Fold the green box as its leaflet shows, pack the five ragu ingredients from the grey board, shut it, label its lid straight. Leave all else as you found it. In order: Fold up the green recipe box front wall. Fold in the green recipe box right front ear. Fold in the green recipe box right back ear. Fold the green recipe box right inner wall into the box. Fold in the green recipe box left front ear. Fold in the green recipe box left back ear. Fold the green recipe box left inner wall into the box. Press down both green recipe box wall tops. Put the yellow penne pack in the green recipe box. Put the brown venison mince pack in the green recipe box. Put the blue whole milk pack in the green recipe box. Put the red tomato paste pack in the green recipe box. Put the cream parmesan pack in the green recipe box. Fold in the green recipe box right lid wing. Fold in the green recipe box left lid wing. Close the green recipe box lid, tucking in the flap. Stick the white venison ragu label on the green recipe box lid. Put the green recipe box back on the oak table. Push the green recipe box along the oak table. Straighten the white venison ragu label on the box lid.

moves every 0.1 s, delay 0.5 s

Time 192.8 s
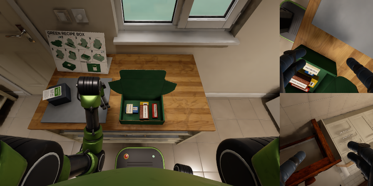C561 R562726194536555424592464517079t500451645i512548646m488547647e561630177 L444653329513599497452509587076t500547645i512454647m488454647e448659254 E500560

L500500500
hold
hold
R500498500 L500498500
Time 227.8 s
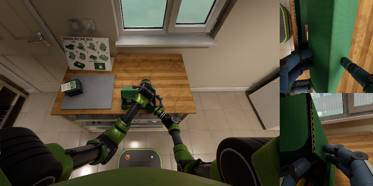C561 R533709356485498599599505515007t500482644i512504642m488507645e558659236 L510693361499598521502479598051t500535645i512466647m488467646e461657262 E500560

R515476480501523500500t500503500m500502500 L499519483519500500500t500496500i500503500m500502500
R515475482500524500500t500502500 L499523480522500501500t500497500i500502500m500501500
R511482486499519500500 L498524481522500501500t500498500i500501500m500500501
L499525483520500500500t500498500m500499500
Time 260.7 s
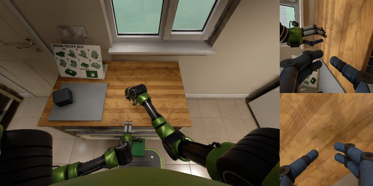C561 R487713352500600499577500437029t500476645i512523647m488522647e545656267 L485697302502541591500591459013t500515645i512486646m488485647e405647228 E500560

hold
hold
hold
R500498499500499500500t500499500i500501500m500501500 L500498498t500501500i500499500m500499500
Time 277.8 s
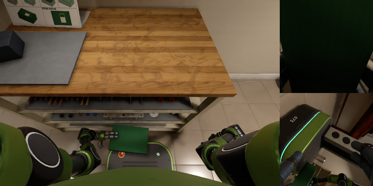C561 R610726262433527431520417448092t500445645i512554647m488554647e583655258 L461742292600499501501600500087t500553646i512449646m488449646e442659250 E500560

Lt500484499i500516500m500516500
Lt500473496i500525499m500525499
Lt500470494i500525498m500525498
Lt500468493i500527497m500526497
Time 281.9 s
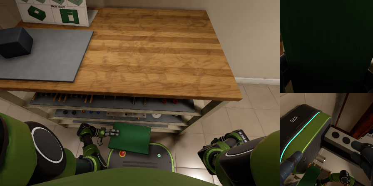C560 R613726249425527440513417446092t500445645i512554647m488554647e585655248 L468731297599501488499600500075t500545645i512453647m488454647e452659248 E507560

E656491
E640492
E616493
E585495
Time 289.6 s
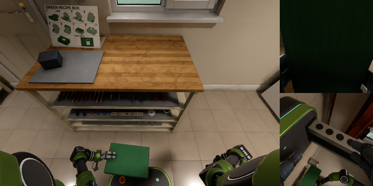C553 R610726261433526431520416449092t500445645i512554647m488554647e582658256 L461731291600500501500600500075t500546645i512454647m488454647e451662239 E500552

R500473499e500473500 L500472500e500473500
R499473499e500473500 L500472500e500473500
R499473499e500473500 L499472500e500473500
R499473499e500473500 L499472499e500473500
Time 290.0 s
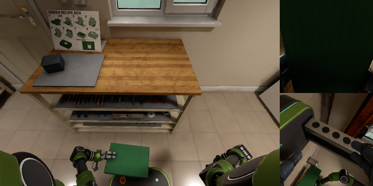C553 R610726261433526431520416449092t500445645i512554647m488554647e582659256 L461731291600500501500600500075t500546645i512454647m488454647e451663239 E500552

R500473499e501473500 L499473499e499473501
R500473499e501473500 L500473499e500473501
R500474499e501473500 L500473499e499473501
R500473499e500473500 L500472499e500473500
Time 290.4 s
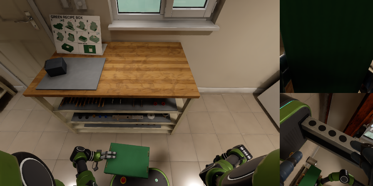C553 R610726261433526431520416449092t500445645i512554647m488554647e582658256 L461731291600500501500600500075t500546645i512454647m488454647e451662239 E500552

R499474499e500473500 L500473499e500473500
R499475500e501473501 L500474499e499473501
R499478500e503472502 L500477500e497473503
R500482500e504475502 L499482500e496476504
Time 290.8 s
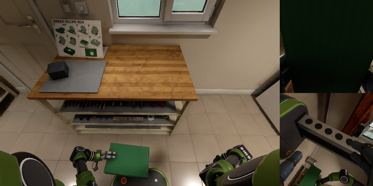C553 R610726261433526431520416449092t500445645i512554647m488554647e582658256 L461731291600500501500600500075t500546645i512454647m488454647e451662239 E500552

R500487499e503482501 L499487500e497483504
Re501490501 Le498491502
hold
hold
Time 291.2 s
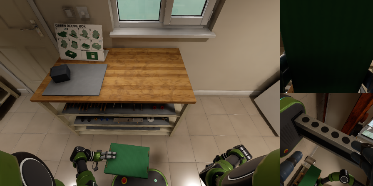C553 R610727261432526431520416449092t500445645i512554647m488554647e582659256 L461732291600500501500600500075t500546645i512454647m488454647e451663239 E500552

L499497500
L494496504500502502500
L489493510500504505500
L483490517501506510500
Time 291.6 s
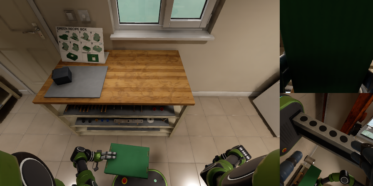C553 R610728261432526431520416449092t500445645i512554647m488554647e583658256 L461733291600500501500600500075t500546645i512454647m488454647e450662240 E500552

L479488521501508512500
L477485525502508515500
L476483527502509517500
L476479529503508520500
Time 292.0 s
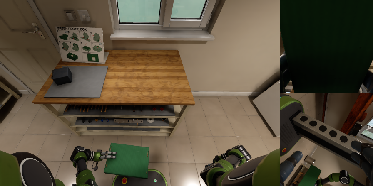C553 R610728261433526431520416449092t500445645i512554647m488554647e583658256 L459732292600503499497600500075t500546645i512454647m488454647e449662240 E500552

L476477531503508521500
L477475531504507521500
L479474530504507521500
L481473527504506522500
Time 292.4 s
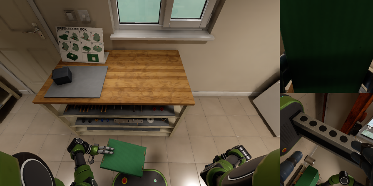C553 R610728261433526431520416449092t500445645i512554647m488554647e583658256 L452729299598520491480598503075t500546645i512454647m488454647e448662242 E500552

L483472526505505522500
L484471524505504522500
L485471522506504522500
L485470520506503522500
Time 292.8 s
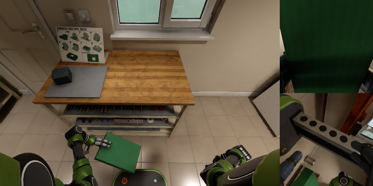C553 R610728261433526431520416449092t500445645i512554647m488554647e583658256 L444722310586547483454588510075t500546645i512454647m488454647e446662244 E500552

L486469519506502522500
L488468517506502522500
L488467515506501522500
L489466513506501523500
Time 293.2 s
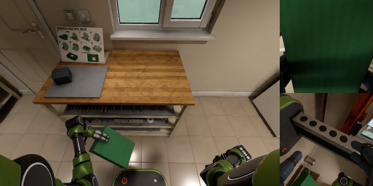C553 R610728261433526431520416449092t500445645i512554647m488554647e583658256 L439715317572567482435574516075t500546645i512454647m488454647e446662245 E500552

L489466511507500523500
L490466509507500523500
L490465508507499523500
L491465506506499523500
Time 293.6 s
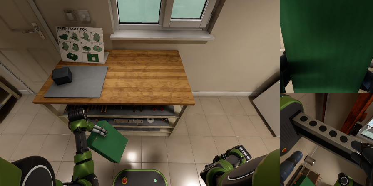C553 R610728261433526431520416449092t500445645i512554647m488554647e583658256 L434705323549586487417550523075t500546645i512453647m488454647e447662245 E500552

L491464504506498523500
L492464502506498523500
L492464501506498523500
L492463499506497523500
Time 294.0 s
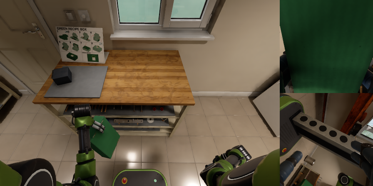C553 R610728261433526431520416449092t500445645i512554647m488554647e583658256 L430696326527596493407528525075t500546645i512453647m488454647e447662244 E500552

L492463497506497523500
L493462496505497523500
L494463495505497523500
L495465494504497522500
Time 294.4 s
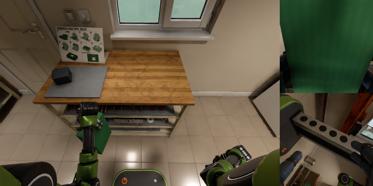C553 R610728261433526431520416449092t500445645i512554647m488554647e583658256 L427685328501600500403501524075t500545645i512453646m488454647e447662244 E500552

L496468494504497520500
L497472494503497518500
L499475494503497516500
L500479494502497514500
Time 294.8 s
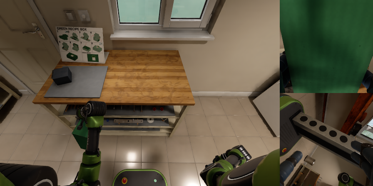C553 R610728261433526431520416449092t500445645i512554647m488554647e583658256 L424674327476597505405476521075t500545645i512452646m488453646e447662243 E500552

L501481495502498512500
L501487496502499509500
hold
hold
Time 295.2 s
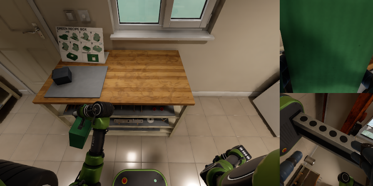C553 R610728261433526431520416449092t500445645i512554647m488554647e583658256 L423665326457590508412456516075t500544645i512452646m488452646e447662243 E500552

hold
hold
L499498499500500502500
L500497499500500504500
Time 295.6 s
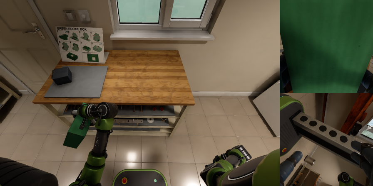C553 R610728261433526431520416449092t500445645i512554647m488554647e583658256 L423660325448585509416447514075t500544645i512452646m488452646e447662243 E500552

L501493498501499507500
L502488498501499510500
L505483497502499513500
L508479497503500516500
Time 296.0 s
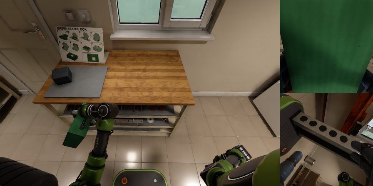C553 R610728261433526431520416449092t500445645i512554647m488554647e583658256 L423660325447584509417447514075t500544645i512452646m488452646e447662243 E500552

L512477498503501518500t500470495i500527497
L516477500504502520500
L520479503504504522500
L525482506505506523500
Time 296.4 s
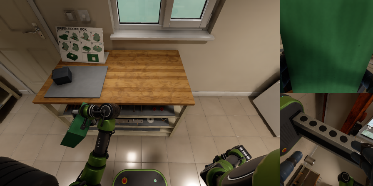C553 R610728261433526431520416449092t500445645i512554647m488554647e583658256 L423657324441580509421440513075t500544645i512451646m488452646e448662243 E500552

L529485509505508522500
L532489511505510521500
L534492513506512520500
L536495515506514519500
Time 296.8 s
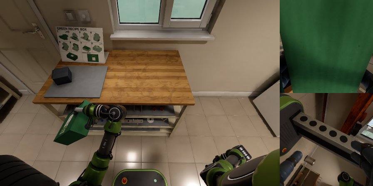C553 R610728261433526431520416449092t500445645i512554647m488554647e583658256 L427650325427567513434425512075t500544646i512451646m488452646e448662244 E500552

L538498517506516517500
L539501518506517516500
L539504519507519514500
L540507519507520513500
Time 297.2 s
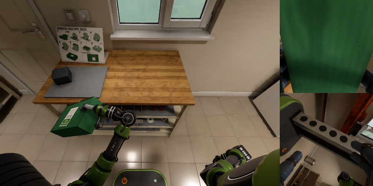C553 R610728261433526431520416449092t500445645i512554647m488554647e583658256 L438646329415546526456411513075t500543646i512451646m488451646e448662244 E500552

L540510519507520512500
L541511518507521511500
L541513518507521509500
L542513517507522508500
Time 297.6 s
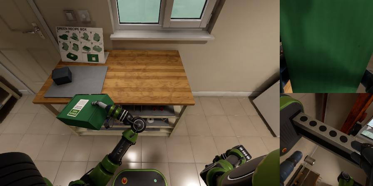C553 R610728261433526431520416449092t500445645i512554647m488554647e583658256 L451646336416530544473405514075t500543646i512451646m488451646e448662244 E500552

L542514517507522507500
L542513516507522506500
L542513515507522506500
L542512514507522505500
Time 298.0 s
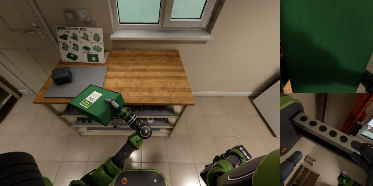C553 R610728261433526431520416449092t500445645i512554647m488554647e583658256 L463649342424520562485402513075t500543646i512451646m488451646e448662243 E500552

L542512513507523505500
L543511512506523504500
L542510511506522503500
L541509510506521503500
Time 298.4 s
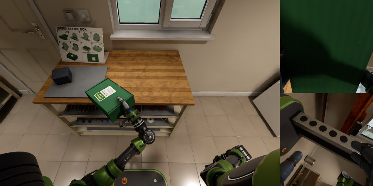C553 R610728261433526431520416449092t500445645i512554647m488554647e583658256 L477654348440512579493401509075t500543646i512451646m488451646e448662244 E500552

L537508509505520502500
L534508508505519502500
L530507506504517501500
L528506505504515501500
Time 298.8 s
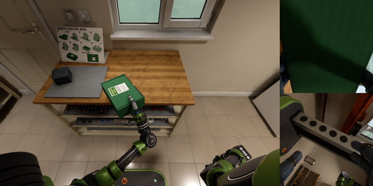C553 R610728261433526431520416449092t500445645i512554647m488554647e583658256 L493659353463505593498400505075t500543646i512451646m488451646e449662244 E500552

L525505504503513500500
L521504503503511500500
L514502502
hold
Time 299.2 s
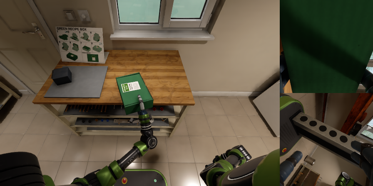C553 R610728260433526431520416449092t500445645i512554647m488554647e583658256 L504661356481503598500400503075t500543646i512451646m488451646e450662245 E500552

hold
hold
L499498499504500500500
hold
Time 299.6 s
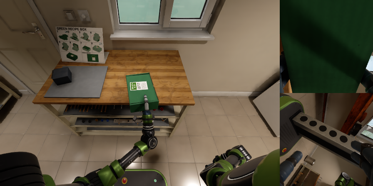C553 R609728260433526431520416449092t500445645i512554647m488554647e582658256 L511664358493502600500400502075t500543646i512451646m488451646e451662246 E500552

hold
L499498499504500500500
hold
hold
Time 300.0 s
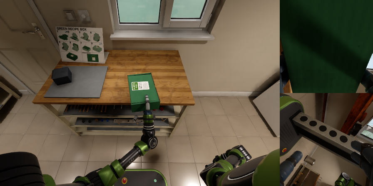C553 R609728260433526431520416449092t500445645i512554647m488554647e583658256 L512664358494502600500400502075t500543646i512451646m488451646e452662246 E500552

hold
L499505502
L498513506
L498520508
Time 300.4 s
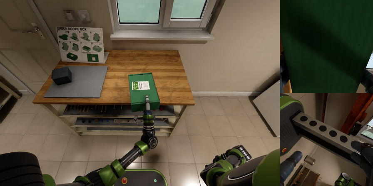C553 R609728260433526431520416449092t500445645i512554647m488554647e582658256 L512664358495500600500400500075t500543646i512451646m488451646e452662247 E500552

L498521508
L499519506
L499516504
L499513501
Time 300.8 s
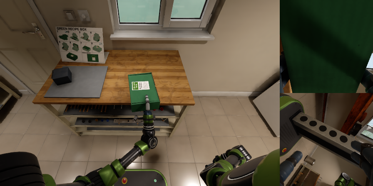C553 R609728261433526431520416449092t500445645i512554647m488554647e583658256 L512665359495500600500400500075t500543646i512451646m488451646e453662248 E500552

L499511500
L499509499
L499507499
L499506499
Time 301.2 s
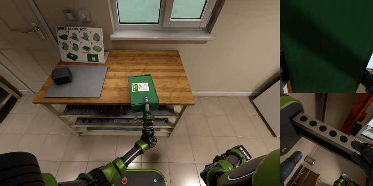C553 R609728260433526431520416449092t500445645i512554647m488554647e582658256 L512672361495500600500400500075t500543646i512451646m488451646e455661250 E500552

L498505499
hold
hold
L499501500
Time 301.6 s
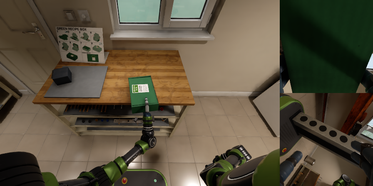C553 R609728260433526431520416449092t500445645i512554647m488554647e582658256 L512676362495500600501400500075t500543646i512451646m488451646e457661251 E500552

hold
hold
hold
L499501500498500499500t500485498i500514499m500514499
